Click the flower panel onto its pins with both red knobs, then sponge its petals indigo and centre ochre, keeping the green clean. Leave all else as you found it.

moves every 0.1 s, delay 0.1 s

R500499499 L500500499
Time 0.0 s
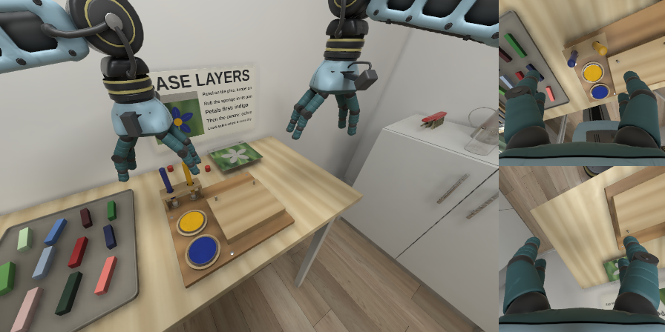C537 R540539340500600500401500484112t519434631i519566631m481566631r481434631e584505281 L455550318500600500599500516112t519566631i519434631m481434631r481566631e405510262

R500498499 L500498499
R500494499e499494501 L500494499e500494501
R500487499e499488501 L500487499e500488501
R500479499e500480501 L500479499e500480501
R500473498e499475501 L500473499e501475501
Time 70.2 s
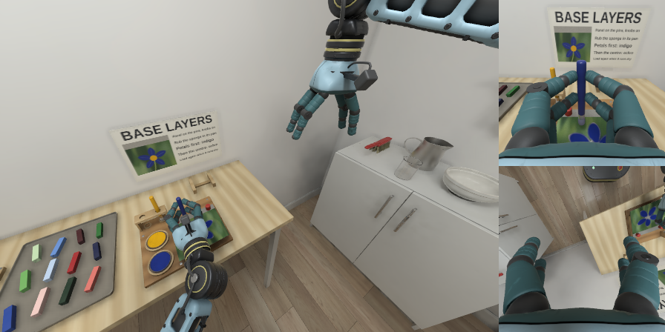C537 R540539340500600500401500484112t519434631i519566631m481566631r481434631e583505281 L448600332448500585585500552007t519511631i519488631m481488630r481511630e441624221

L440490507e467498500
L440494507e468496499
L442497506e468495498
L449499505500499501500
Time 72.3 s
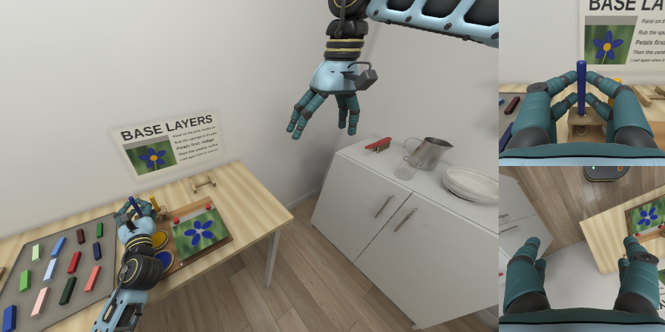C537 R540539340500600500401500484112t519434631i519566631m481566631r481434631e584505281 L409606337448499585585501552007t518511631i519488631m481488630r481511630e423622217

L500516499
L500509499
L500504499
hold
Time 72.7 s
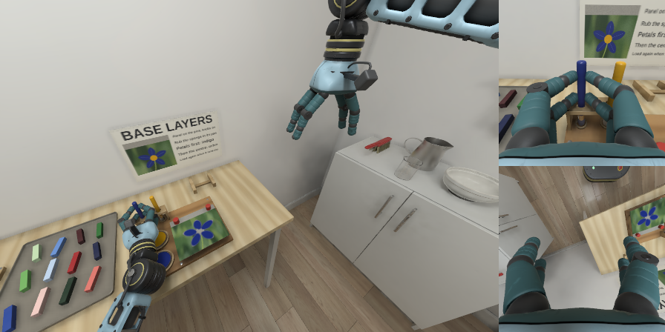C537 R540539340500600500401500484112t519434631i519566631m481566631r481434631e584505281 L409611337448500585585500552007t518511631i519488631m481488630r481511630e425622216

hold
Lt500490496i500517492m500515493r500484492
Lt500497499i500506498m500505498r500494498
Lt500501500i500499500m500499500r500501500
Lt500503500i500497500m500497500r500503500
Lt500505500i500495500m500495500r500505500
Lt500509500i500492500m500491500r500509500
Li500494500m500494500r500507500
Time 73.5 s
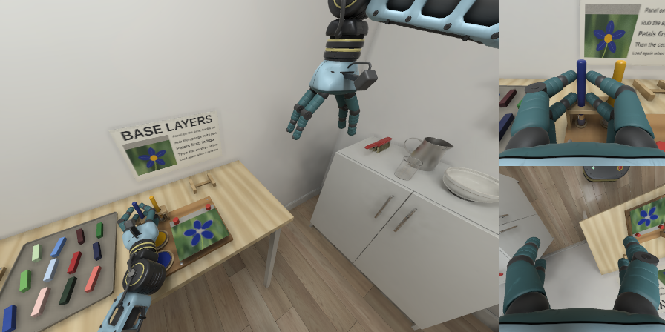C537 R540539340500600500401500484112t519434631i519566631m481566631r481434631e584505281 L409612337448500585585500552013t518514631i519485631m481485630r481514631e425622216

Lt500504500
Lt500501500i500499500
hold
L500499498m500500501
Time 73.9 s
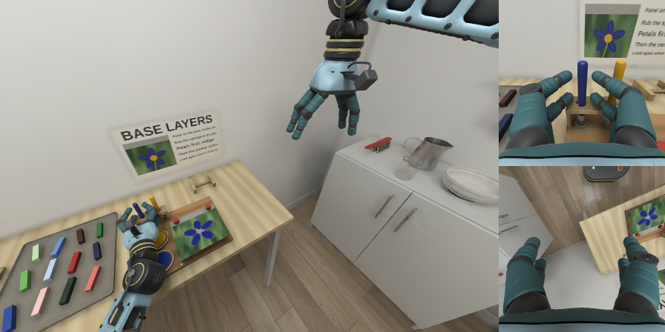C537 R540539340500600500401500484112t519434631i519566631m481566631r481434631e584505281 L409612337448500585585500552026t518521631i519479631m481479631r481521631e425622216

L504499491
L510499485
L519499484e506499488
L526499489
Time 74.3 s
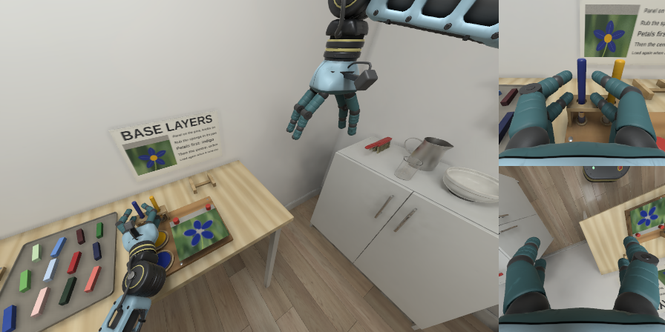C537 R540539340500600500401500484112t519434631i519566631m481566631r481434631e584505281 L409612336448500585585500552026t518521631i519479631m481479631r481521631e425622214

L531499502
L532500513
L522499521
L509499522
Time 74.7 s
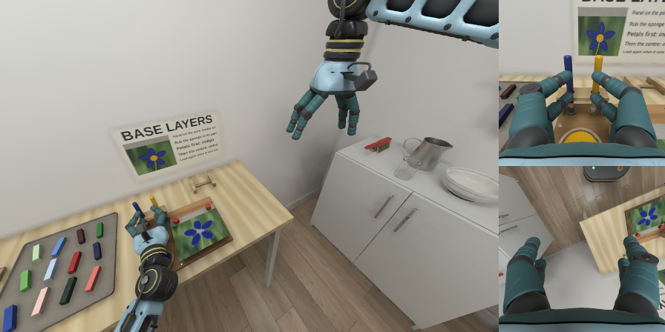C537 R540539340500600500401500484112t519434631i519566631m481566631r481434631e584505281 L419612335448500585585500552026t518521631i519479631m481479631r481521631e430623214

L497499521
L492499517
L492500511
hold
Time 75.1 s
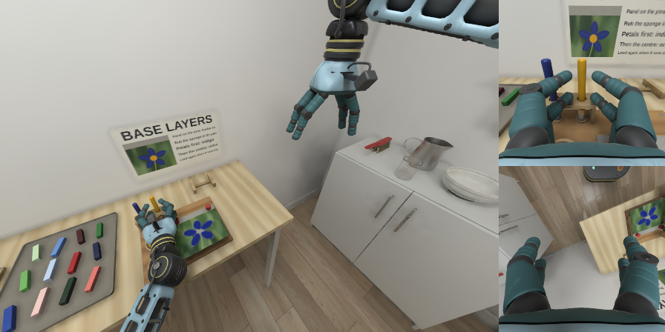C537 R540539340500600500401500484112t519434631i519566631m481566631r481434631e584505281 L420611342447500585585500553026t518521631i519479631m481479631r481521631e432624221

hold
hold
L500499499
hold
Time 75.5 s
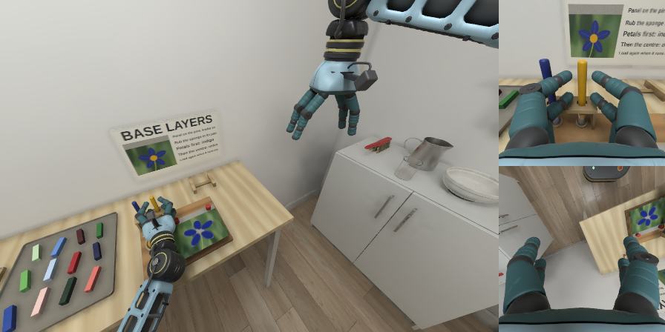C537 R540539340500600500401500484112t519434631i519566631m481566631r481434631e584505281 L419612343448500585585500552026t518521631i519479631m481479631r481521631e432624223

hold
L500499500t500495500i500505500m500506500r500496501
L500499501
Lt500495500i500505500m500506500
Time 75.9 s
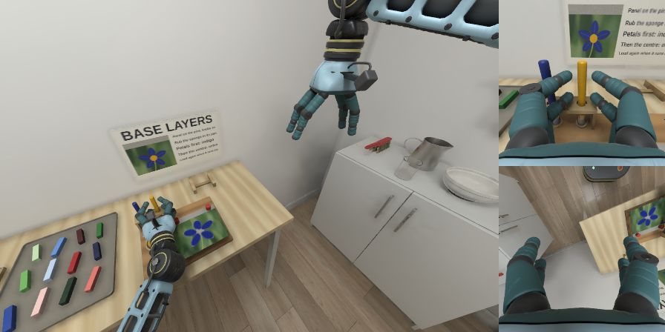C537 R540539340500600500401500484112t519434631i519566631m481566631r481434631e584505281 L419612344448500585585500552026t518521631i519479631m481479631r481521631e432624223

Lt500495500i500505500m500506500r500495500
L500500499t500495500i500505500m500506500r500494500
Lt500495500i500505500m500506500r500494500
Lt500499500i500505500m500501500r500494500
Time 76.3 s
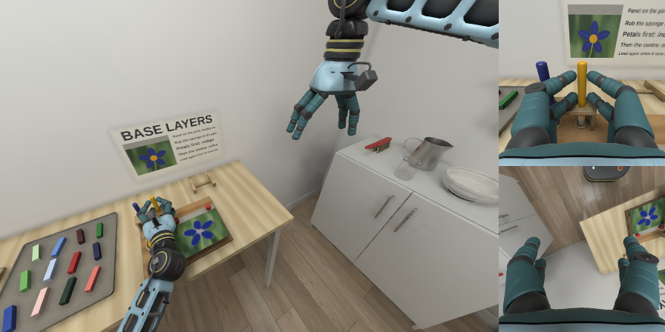C537 R540539340500600500401500484112t519434631i519566631m481566631r481434631e584505281 L419611344448500585585500552012t518514631i519486631m481487632r481515631e432624223

Lt500498499i500503499m500505498r500496499
Lt500495497i500508496m500510495r500492496
Lt500491496i500512494m500515493r500488494
hold
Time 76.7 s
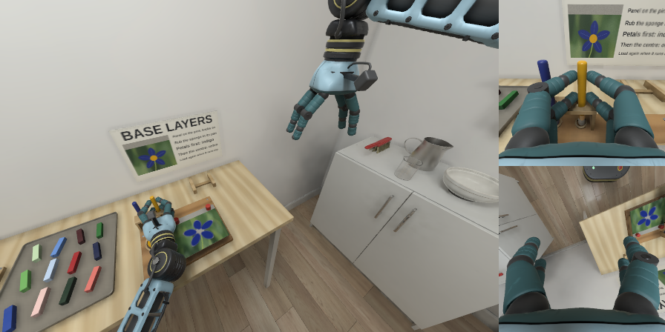C537 R540539340500600500401500484112t519434631i519566631m481566631r481434631e584505281 L419612344448500585585500552009t518513631i519487631m481488632r481513632e432624223

L500498499r500488495
L500489499
L499479499m500513495e496500505
L499468499e495500509
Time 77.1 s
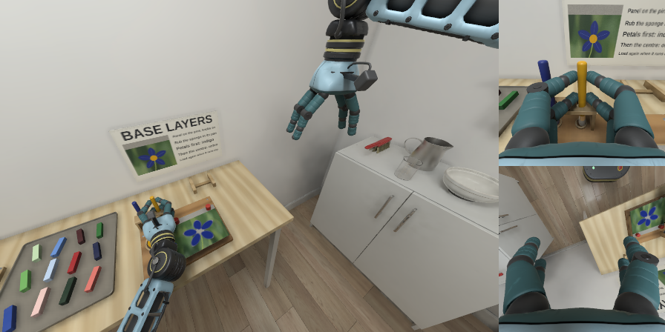C537 R540539340500600500401500484112t519434631i519566631m481566631r481434631e584505281 L419611344448500585585500552008t518512631i519488631m481489631r481513631e432624223

L499463499
L500463499
L500469499
L500479499
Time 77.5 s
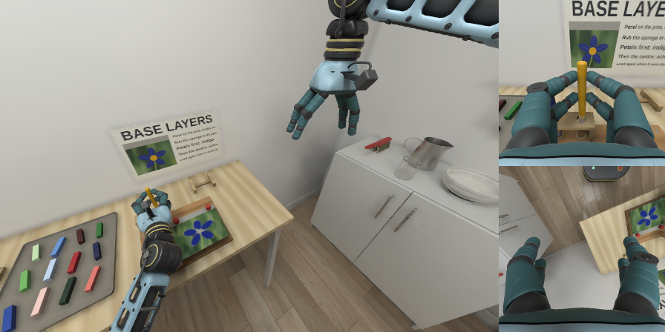C537 R540539340500600500401500484112t519434631i519566631m481566631r481434631e584505281 L419600344448500585585500552008t518512631i519488631m481489631r481513631e431624226

hold
hold
hold
hold
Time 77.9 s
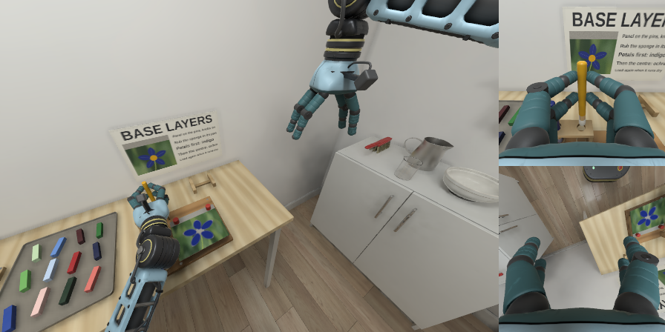C537 R540539340500600500401500484112t519434631i519566631m481566631r481434631e584505281 L419595344448500585585500552008t518512631i519488631m481489631r481513631e431624228

hold
L504500491t500491496i500513494m500515493r500485493
L508502482t500487494i500520490m500522489r500479489
L510509468t500486494i500521490m500523488r500478489e500500468
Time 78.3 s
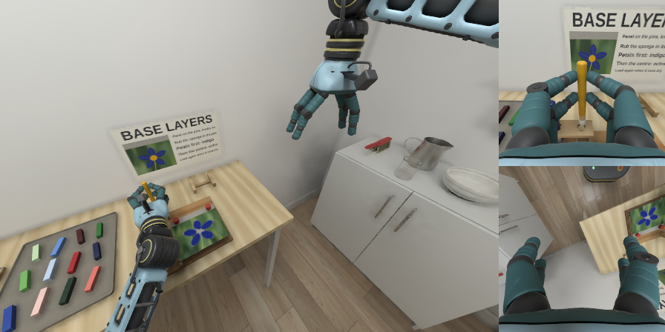C537 R540539340500600500401500484112t519434631i519566631m481566631r481434631e584505281 L419595343448500585585500552008t518512630i519488631m481489631r481513631e431624228

L507516459e496497456
L502524454
L497527456
L496526464
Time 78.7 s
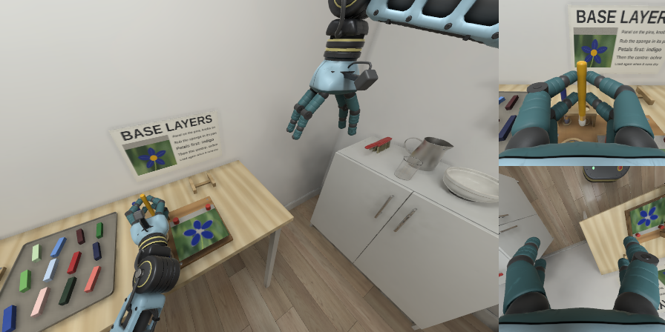C537 R540539340500600500401500484112t519434631i519566631m481566631r481434631e584505281 L422599332448500585585500552007t518511630i519488631m481489631r481512631e430623215

L496521474
L497517485500500500500
L498513492
L498509496
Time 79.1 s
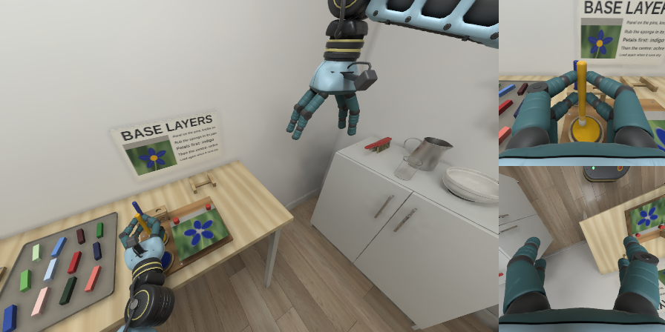C537 R540539340500600500401500484112t519434631i519566631m481566631r481434631e584505281 L421607323448500585585500552007t518511630i519488631m481489631r481512631e429620203

hold
hold
hold
hold
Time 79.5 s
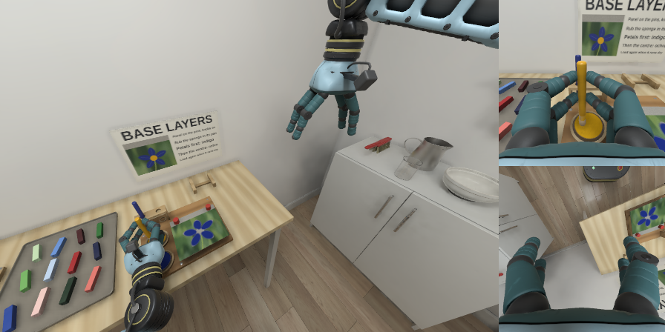C537 R540539340500600500401500484112t519434631i519566631m481566631r481434631e584505281 L420609322448500585585500552007t519511630i519488631m481489631r481512631e428620202

L505500502
L510500505
L515500508
L515500508
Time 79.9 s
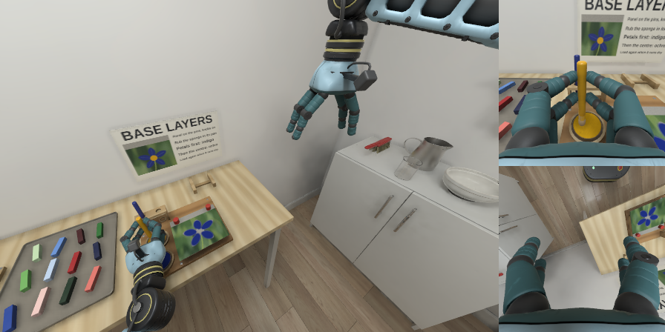C537 R540539340500600500401500484112t519434631i519566631m481566631r481434631e584505281 L421609322448500585585500552007t519511630i519488630m481489631r481512631e429620203

L506500503
L496500497
L487500492
L485500490e487495491
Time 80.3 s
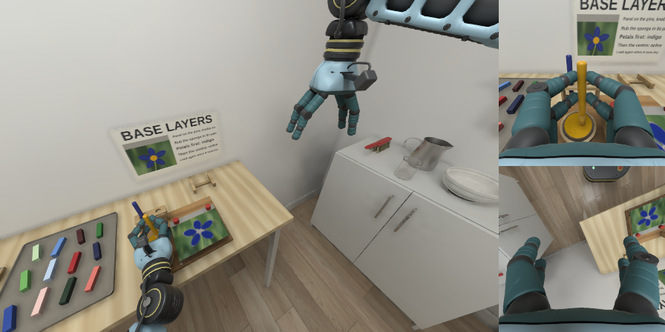C537 R540539340500600500401500484112t519434631i519566631m481566631r481434631e583505281 L424609324448500585585500552007t519511630i519488631m481489631r481512631e431621204

L493500495
L503499501
L511496506
L514492508
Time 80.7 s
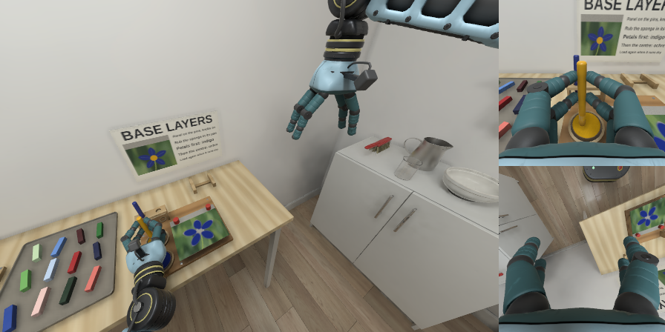C537 R540539340500600500401500484112t519434631i519566631m481566631r481434631e584505281 L422609323448500585585500552007t519511630i519488631m481489631r481512631e429620203

L515484508
L516478506
L527479505
L541484504
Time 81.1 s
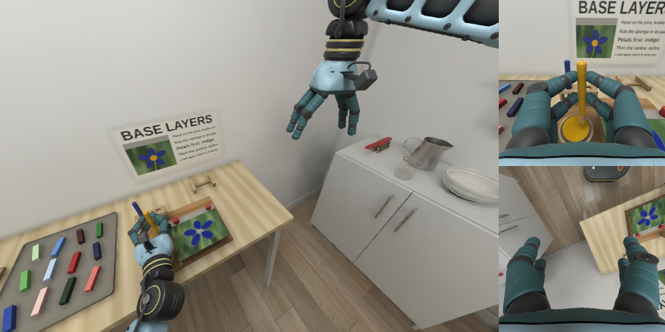C537 R540539340500600500401500484112t519434631i519566631m481566631r481434631e584505281 L426605325448500585585500552007t519511630i519488631m481489631r481512631e433622207

L554491504e530505518
L560495504
L560497504
L554499503
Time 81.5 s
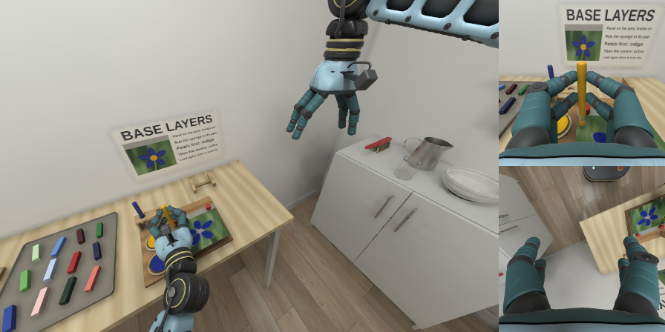C537 R540539340500600500401500484112t519434631i519566631m481566631r481434631e584505281 L439601327448500585585500552007t519511630i519488631m481489631r481512631e442623212

L540504502
L525509501
L512511500
L504510499
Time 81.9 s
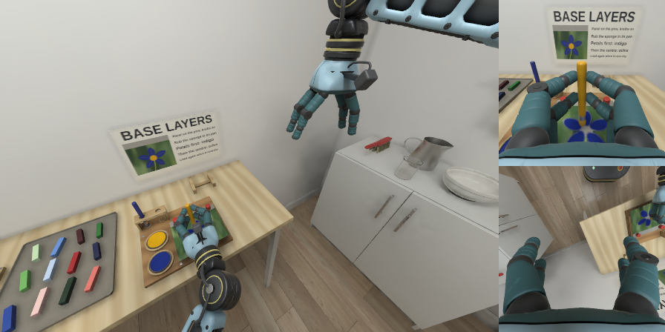C537 R540539340500600500401500484112t519434631i519566631m481566631r481434631e583505281 L456601328447500585585500553007t519511630i519488631m481489631r481512631e450623217

hold
hold
hold
hold
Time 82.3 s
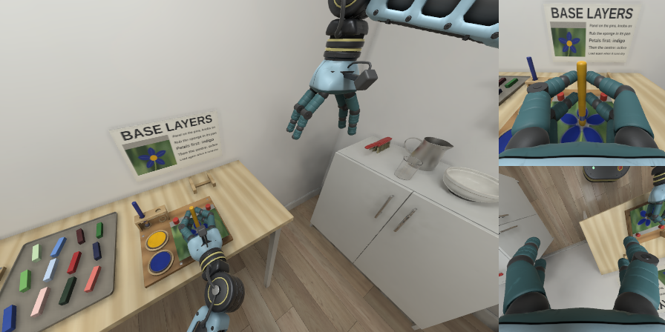C537 R540539340500600500401500484112t519434631i519566631m481566631r481434631e584505281 L458605328448500585585500552007t519511630i519488631m481489631r481512631e450623216

hold
L501500500
L502500501
L501500503t500488495i500521489
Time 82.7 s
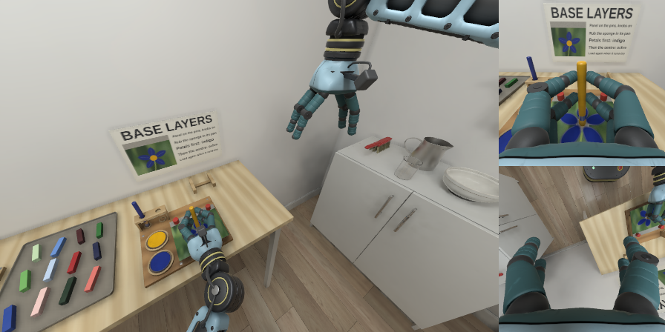C537 R540539340500600500401500484112t519434631i519566631m481566631r481434631e583505281 L458605328448500585585500552007t519511630i519488631m481489631r481512631e450623216

L499500505
L496500504
L494500501
L493500497
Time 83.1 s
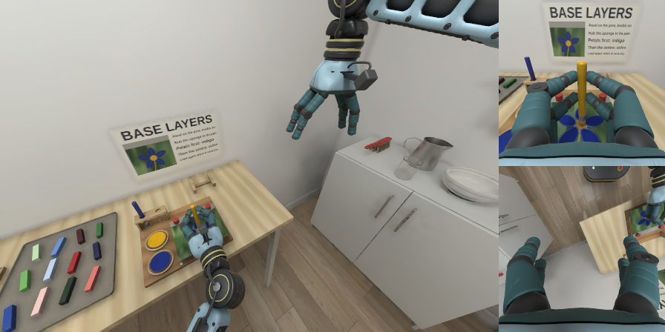C537 R540539340500600500401500484112t519434631i519566631m481566631r481434631e583505281 L458605330448500585585500552007t519512630i519488630m481489631r481512631e450623218

L493500494
L495500492
L498500491
L502500492
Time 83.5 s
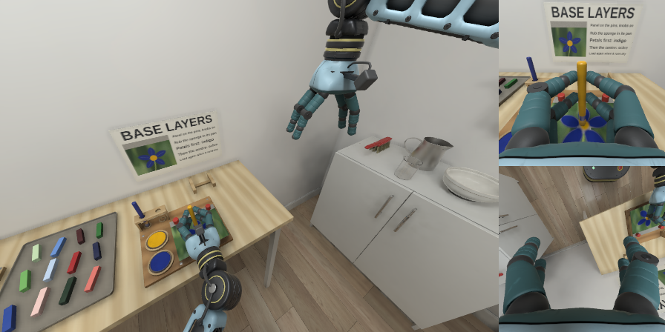C537 R540539340500600500401500484112t519434631i519566631m481566631r481434631e583505281 L456605329448500585585500552007t519512630i519488630m481489631r481512631e449624216

L504500493
L506500496
L507500498
L507500501
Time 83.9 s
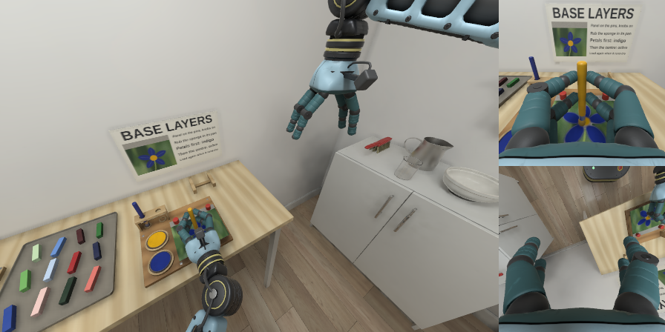C537 R540539340500600500401500484112t519434631i519566631m481566631r481434631e584505281 L457605327448500585585500552007t519512630i519489630m481489631r481512631e449623215

L506500503
L503500506
L500500507
L497500506
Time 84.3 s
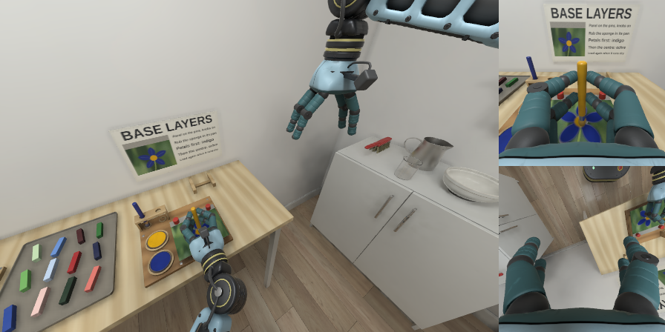C537 R540539340500600500401500484112t519434631i519566631m481566631r481434631e583505281 L459605328448500585585500552007t519512630i519489630m481489631r481512631e450623217

L495500504
L494500501
L493498498
L491492498
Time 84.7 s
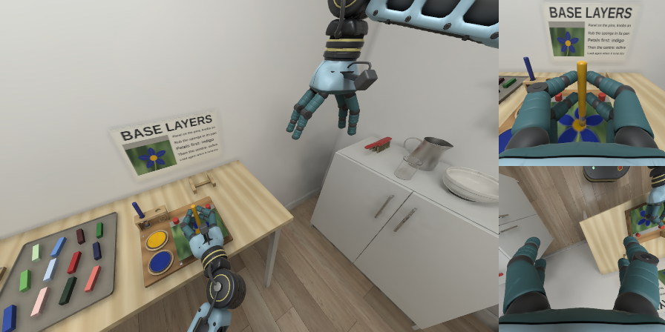C537 R540539340500600500401500484112t519434631i519566631m481566631r481434631e583505281 L458605329448500585585500552007t519512630i519488630m481489631r481512631e450623218

L487485501
L475480507
L463479513
L451481518500500501500
